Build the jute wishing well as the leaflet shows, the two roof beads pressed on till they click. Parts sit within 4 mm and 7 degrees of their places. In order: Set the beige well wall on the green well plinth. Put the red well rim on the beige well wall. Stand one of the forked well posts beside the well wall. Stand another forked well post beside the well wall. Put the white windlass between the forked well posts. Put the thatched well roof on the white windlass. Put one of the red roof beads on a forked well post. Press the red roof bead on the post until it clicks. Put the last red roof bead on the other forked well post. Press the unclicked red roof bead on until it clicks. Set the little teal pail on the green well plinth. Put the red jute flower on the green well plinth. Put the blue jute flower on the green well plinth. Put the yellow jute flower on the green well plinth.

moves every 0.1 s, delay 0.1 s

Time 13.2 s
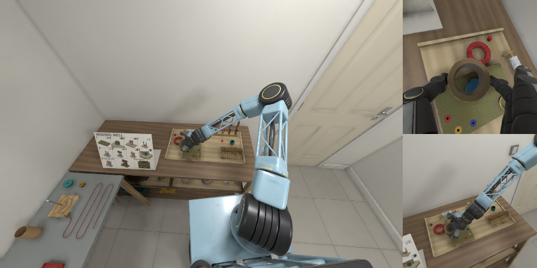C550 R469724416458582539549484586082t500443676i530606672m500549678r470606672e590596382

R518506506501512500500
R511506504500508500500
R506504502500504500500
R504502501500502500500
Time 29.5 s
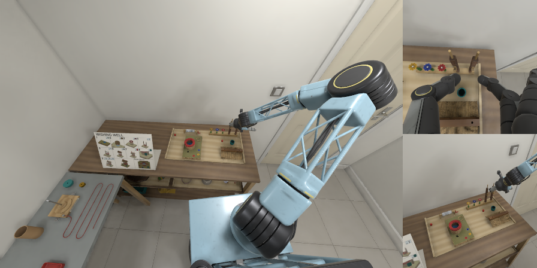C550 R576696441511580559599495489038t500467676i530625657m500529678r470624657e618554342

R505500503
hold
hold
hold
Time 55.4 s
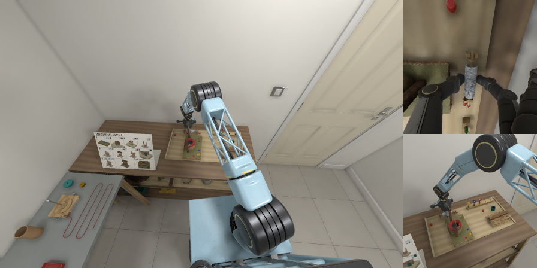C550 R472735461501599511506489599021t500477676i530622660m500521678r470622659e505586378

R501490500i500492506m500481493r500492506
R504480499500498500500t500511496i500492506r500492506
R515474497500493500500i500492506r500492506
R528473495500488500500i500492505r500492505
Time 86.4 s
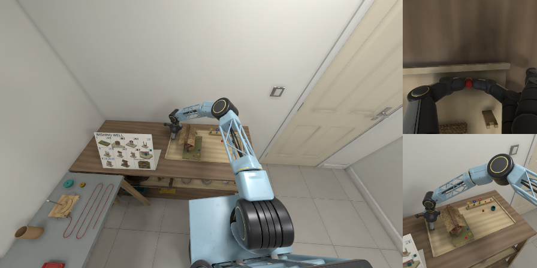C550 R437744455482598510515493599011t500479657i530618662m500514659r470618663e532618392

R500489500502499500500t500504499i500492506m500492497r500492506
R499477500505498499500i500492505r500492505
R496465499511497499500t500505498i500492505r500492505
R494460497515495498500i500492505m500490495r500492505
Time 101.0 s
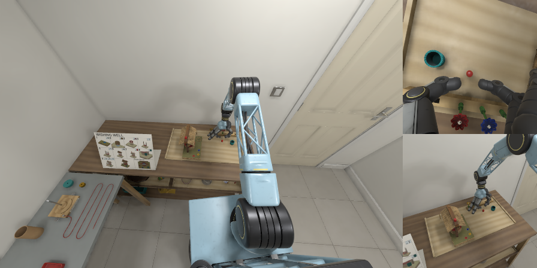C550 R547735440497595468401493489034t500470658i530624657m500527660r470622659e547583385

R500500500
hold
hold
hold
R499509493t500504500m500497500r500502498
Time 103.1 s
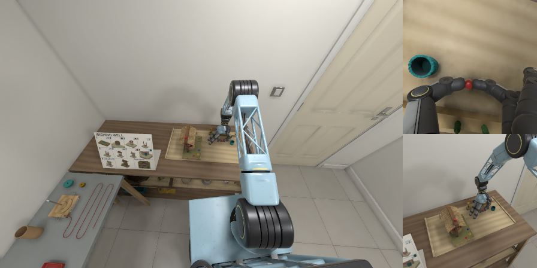C550 R546743436496595469401493490011t500479657i530614665m500514659r470613667e547586386

R490477498500511499500t500508496i500492505m500487493r500494504
R483475496499516500500t500505498i500492505m500492496r500494504
R480477497499519500500t500504499i500492505m500493497
R481479496500520500500t500505498i500492504m500492496
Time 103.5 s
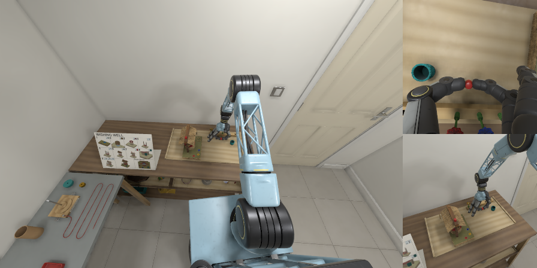C550 R540733435491595470401494510012t500479657i530605671m500514659r470606671e545578383

R482480497500520500500t500506497m500489495
R483481497500520500500t500508496m500487493e494481491
R484482498500520501500t500509495i500496502m500486492e493482491
R483483498500520501500t500510495i500495502m500484491e494483491
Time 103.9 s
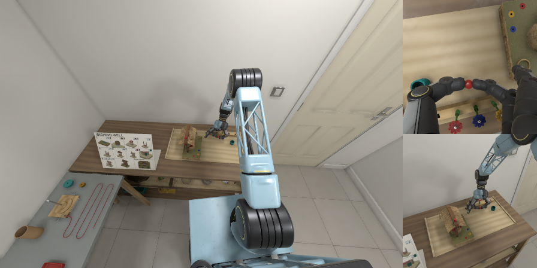C550 R533725434483595475408494538011t500479657i530599675m500514659r470605672e543570379

R484484497499520500500i500496502
R484484498499520500500t500512495m500483491
R484485498500520501500
R484484499500520501500
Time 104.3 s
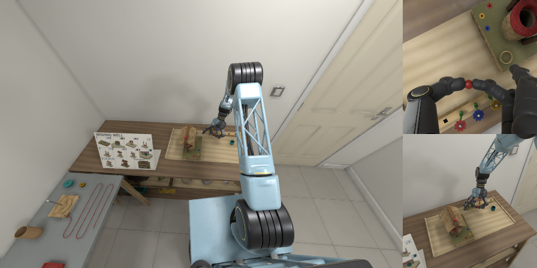C550 R526719433476595480423494563011t500480657i530595676m500514659r470605672e541562375

R485485498500520500500
R484486499500519500500
R484486498500519500500
R485486499500520500500
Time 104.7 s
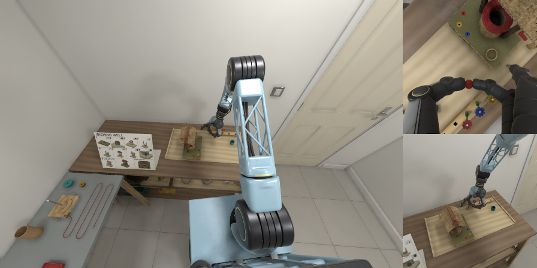C550 R519713432472595488444494582011t500480657i530595676m500514659r470605672e538556371

R484486499500520500500
R483487500500520500500
R483487499500520500500
R483487499500519500500
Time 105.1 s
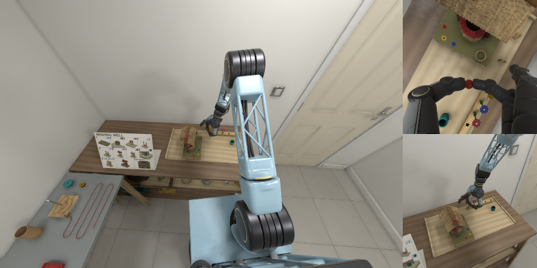C550 R512707432469595496470494595011t500480657i530595676m500514659r470605672e534549366

R484488499500519500500e484487487
R483487501500520500500
R482488500500520500500
R482487500501520500500
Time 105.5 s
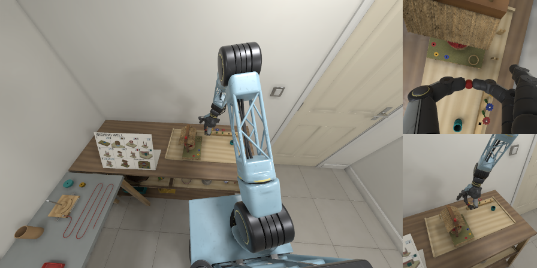C550 R506702433470595505498494600011t500480657i530595676m500514659r470605672e527544360

R482487499500519500500
R481487500500519500500
R479488500500520500500
R479488500500520500500
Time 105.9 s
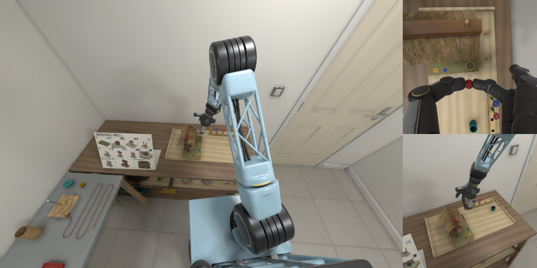C550 R498697433472595513526494596011t500480657i530595676m500514659r470605672e519540354

R478486500500520500500
R478486500501520500500
R476486499501520499500
R475486499500519499500
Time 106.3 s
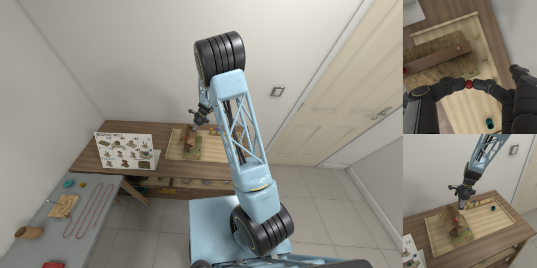C550 R489692433477595521553494585011t500480657i530595676m500514659r470605672e508536346

R472485499500518500500
R474487500500517500500
R479491500500513500500
R485495500500509499500e475504486
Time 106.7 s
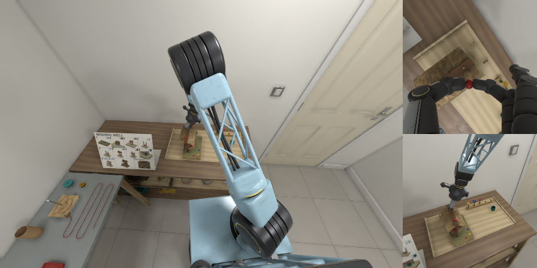C550 R479687433483595525571494570011t500480657i530595676m500514659r470605672e495536337

R492498500e484503491
R496499499501502500500e491502496
Rt500510495i500499500m500484492e497500499
R500500500500501500500t500506497m500489495r500499500
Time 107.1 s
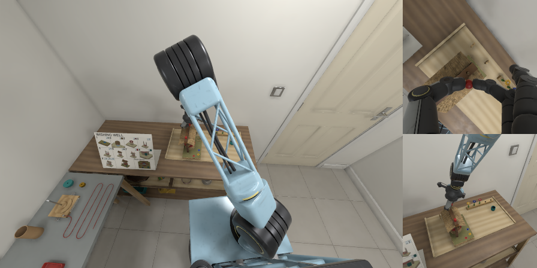C550 R476686432484595527575493566011t500480657i530594677m500514659r470605672e490537334

Rt500505498m500492497
hold
Rr500497502
Rr500496502
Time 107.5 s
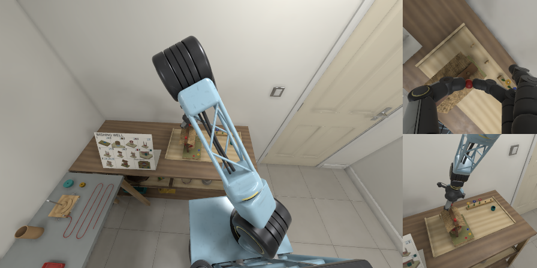C550 R476686432485595527575494566012t500479658i530594677m500515660r470603673e489537334

hold
hold
R499500501i500501500m500491495r500498501
R498501502499500499500
R497502504499500498500
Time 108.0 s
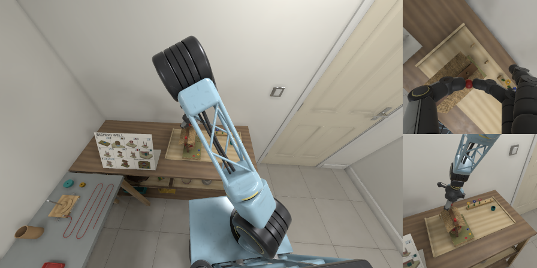C550 R476686433485595526575494566012t500479658i530594676m500515660r470599675e489538334

R496502505499500498500
R495502504499500499500
R496502504499500498500
R497502504499500498500
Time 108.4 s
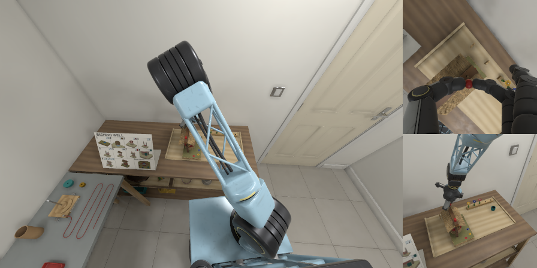C550 R474687434487596525575493566012t500479658i530595676m500514660r470598675e485541335

R496503503
R498503502
R500504501
R500504500
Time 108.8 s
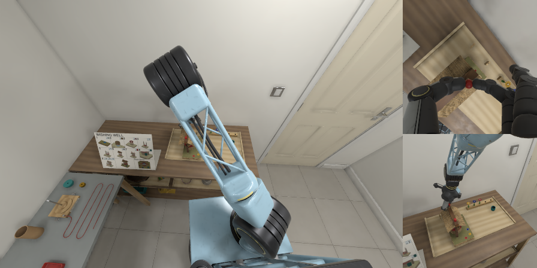C550 R473689436489596524575492566012t500479658i530595676m500514660r470598675e483543335

R500504500
R500504500
R500504500
R500505499
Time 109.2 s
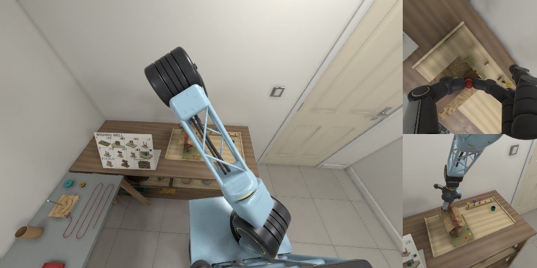C550 R473691436489596524575492566012t500479658i530595676m500514660r470598675e483544336

R501505500
R501505500
R501505500
R500504500
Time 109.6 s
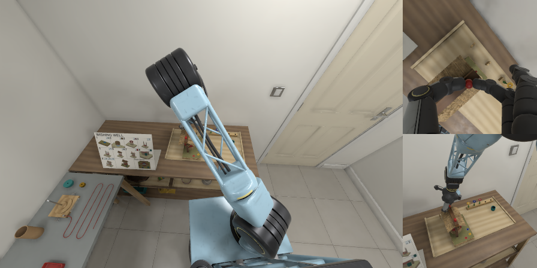C550 R473693435489596524575492566012t500479658i530595676m500514660r470598675e483545337

hold
R500499500m500489495r500499500
hold
hold
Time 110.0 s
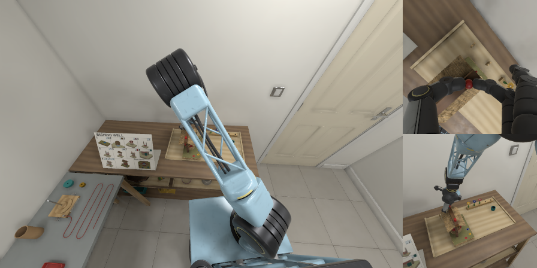C550 R473693435489596524575492566012t500479658i530595676m500514660r470597676e483545337

Rt500506497r500498501
hold
hold
R501503500t500507497m500488494
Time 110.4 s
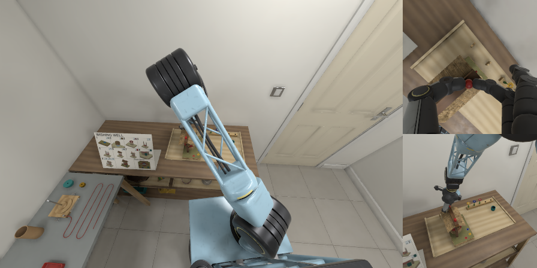C550 R473693435489596524575492566012t500479658i530595676m500514660r470595676e483545337

R501507500m500487493
R500509500t500508496m500486492
R500510500t500509496m500483491
Rt500510496m500481489
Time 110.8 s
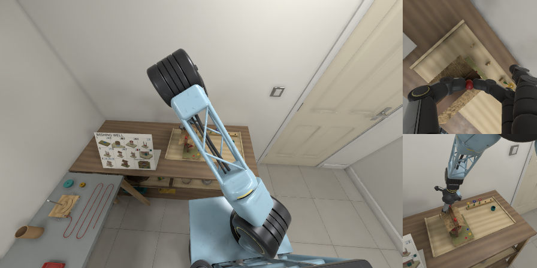C550 R473694436488596524575493566010t500481655i530595676m500514659r470595677e483545339

Rt500512495m500478487
Rt500513495m500476485
Rt500514494m500474483
Rm500474484
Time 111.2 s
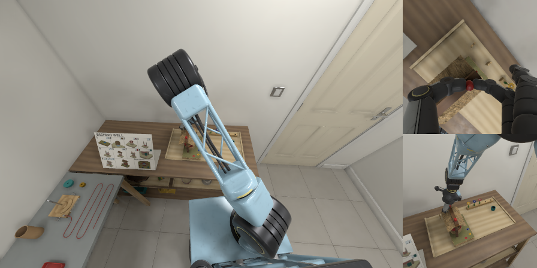C550 R474694436488596524575493566009t500482654i530595676m500514659r470595677e483545339

R500511499t500514495
R500514499
R500514499
hold
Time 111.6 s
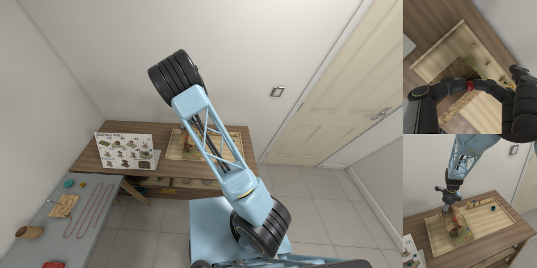C550 R473694436488596524575493566009t500482653i530595676m500514658r470595677e483546339

hold
R500517499
R500519499
R500519499
hold
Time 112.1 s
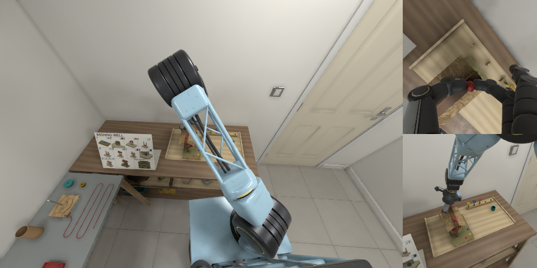C550 R473695436488596524575493566008t500483651i530595676m500515657r470595677e483546340

hold
R500521499
R500523499
hold
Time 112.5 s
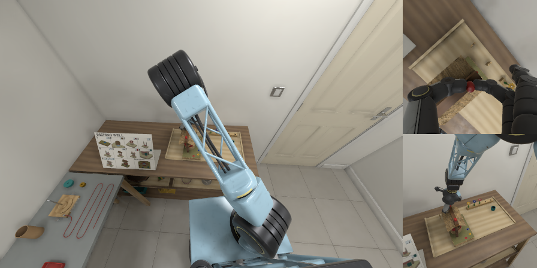C550 R473695437488596524575492566009t500484651i530595676m500515656r470595677e483546340

hold
R499515499499500499500t500506500m500484495
R499507499t500501500m500497500
R498501500t500499500m500499500
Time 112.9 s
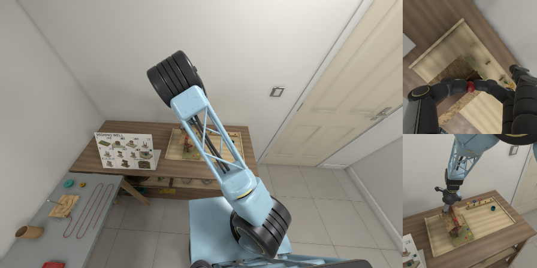C550 R473695436489597523575492566009t500483651i530595676m500515656r470595677e482546339

R500496500
R501494500t500500499m500499500
Rt500500499m500500499
R500498500t500499500
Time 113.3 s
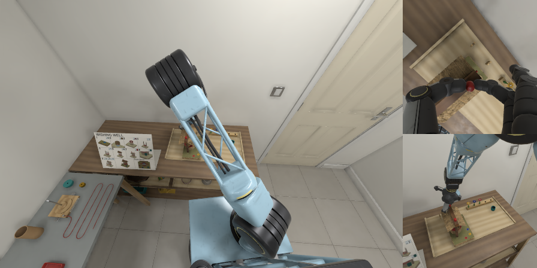C550 R474693436489597523575492566013t500481651i530595676m500517657r470595677e482545337

Rt500499500
R500500500
hold
hold
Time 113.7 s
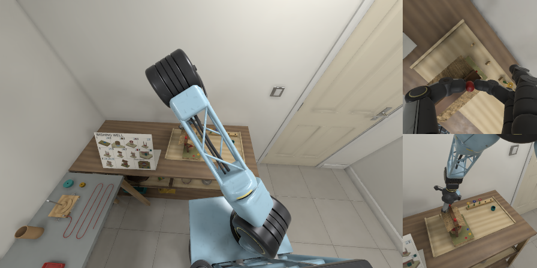C550 R473693436489597523575492566014t500480651i530595676m500517657r470595677e482545337

Rt500500499
R500499500500499500500t500501505i500527483m500497500r500527483
R500497500t500504503i500519489m500491497r500519489
R500497500500500501500t500505503i500508496r500507496
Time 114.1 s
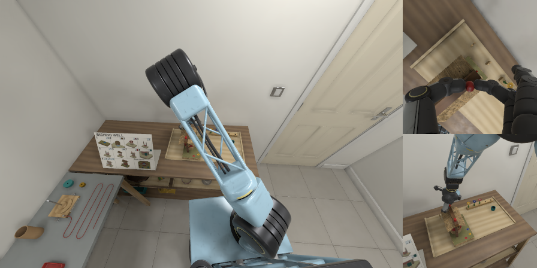C550 R473692436489597523574492567013t500480654i530612667m500516657r470612667e483545337

Rt500507499i500492505m500491497r500496503
Rt500507498i500492505r500492505
R500500500t500507498i500492505m500491497r500493504
Ri500493504m500490496r500496502
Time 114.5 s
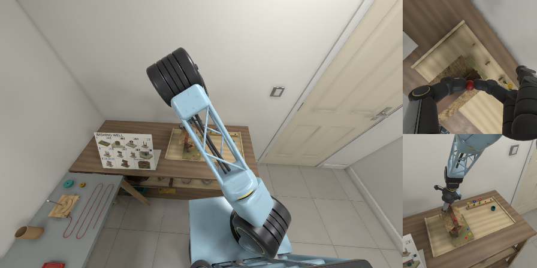C550 R473692435488597523575493566011t500482655i530605671m500516658r470605671e484544337

Ri500493504r500495502
Rt500507498i500496502m500488495r500495503
hold
Rt500507497i500498501r500494503
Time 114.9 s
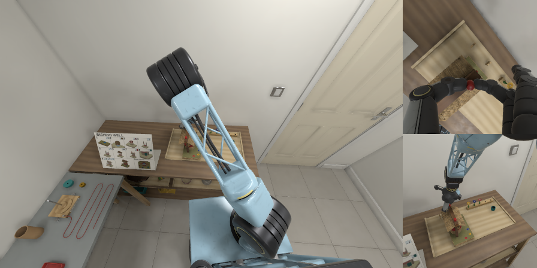C550 R473692436488597523575493566011t500483656i530599675m500517659r470600674e484544337

R500501500i500498501r500498501
R500505500
R500507500r500499500
R501508500
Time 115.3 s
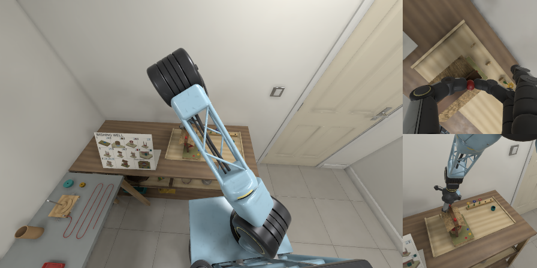C550 R473694436488597523575493566010t500483656i530597676m500517660r470597676e483545338

R501506500
Rt500508496i500499500m500485492r500499500
R500505500t500509496m500482491
Rt500510495i500499500m500480489
Rt500512494i500499500m500478487
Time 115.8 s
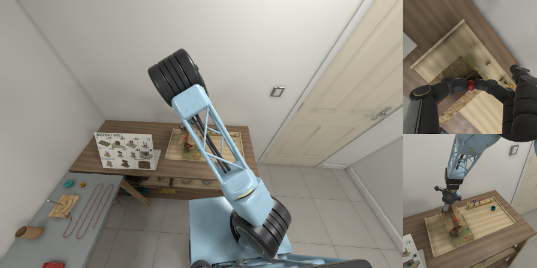C550 R473694436488597523575493566010t500484655i530596676m500517659r470595676e484545339

R500506500t500514493m500474485
R500509500t500514493
R501511500
Rt500513495
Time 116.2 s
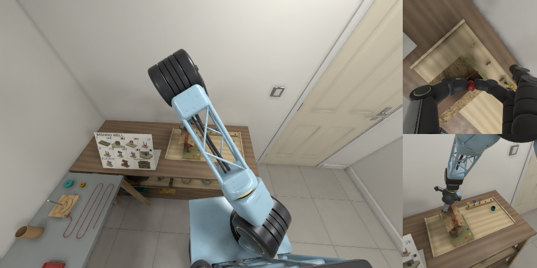C550 R473694436488596524575493566009t500485653i530595676m500517658r470595676e483546339

hold
hold
R500513499
R500516500
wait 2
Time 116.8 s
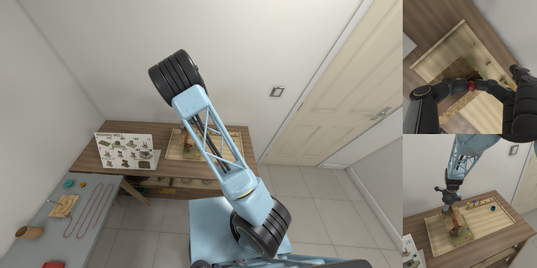C550 R473695436488596524575493566009t500485652i530595676m500517657r470595676e483546340

hold
R501518499
R501520499
hold
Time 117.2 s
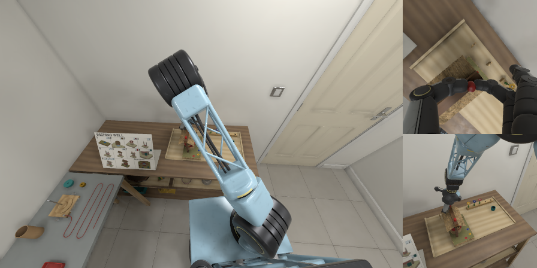C550 R473695436488596524575493566009t500485651i530595676m500517656r470595676e483546340

hold
hold
R500513500
R500507500
R500502500501500500500
